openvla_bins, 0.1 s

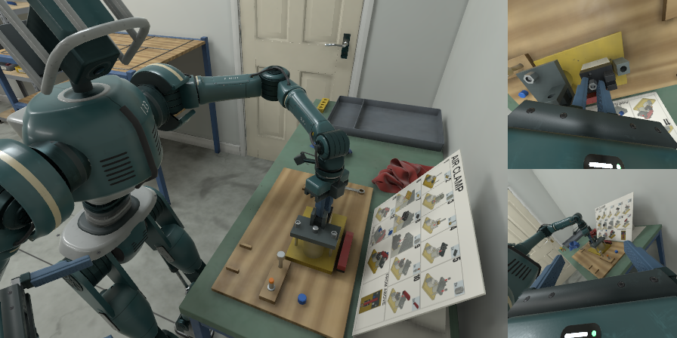R -224 183 424, 85 -28 45, 50 72 -49, 110. L 188 111 828, 3 80 59, 81 -37 46, 17. Base. Camera 1542, -3 -80 -60

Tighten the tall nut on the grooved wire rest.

128 128 128 128 128 128 255 128 128 128 127 112 116 64 128 128 128
